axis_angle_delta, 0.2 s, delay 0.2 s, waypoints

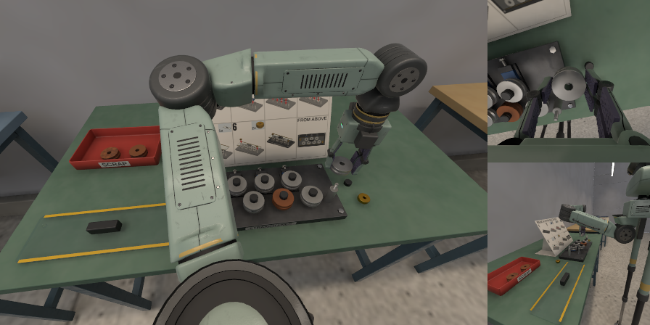R 551 -311 96, 1 0 -100, -26 -97 0, 53. Base. Head -7 49. Camera 234 -9 498, 66 -8 -75, -12 -99 0

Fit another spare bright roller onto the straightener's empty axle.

position: -1.2 4.9 1.0; rotation: 0.21 0.17 0.96 2.6; gripper: 4.2
base: 0.1 0.0 0.0
